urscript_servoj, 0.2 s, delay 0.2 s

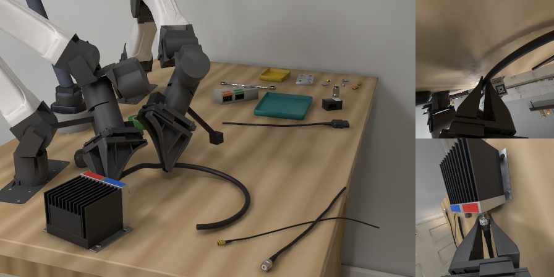R joints 16 -34 158 34 125 -56, 248 -378 51, 46 -46 -76, -75 26 -61, 19. L joints 59 47 68 29 58 -68, 316 -233 30, -20 -70 -69, 72 -58 38, 9. Camera 636 -1279 510, -21 91 -36, 97 23 1
servoj([0.2797, -0.5961, 2.7508, 0.5990, 2.1804, -0.9767]) # right
rq_move(190) # right
servoj([1.0278, 0.8270, 1.1798, 0.5128, 1.0102, -1.1892]) # left
rq_move(225) # left

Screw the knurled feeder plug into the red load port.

servoj([0.3526, -0.6787, 2.8499, 0.4907, 2.2893, -0.9389]) # right
rq_move(204) # right
rq_move(237) # left
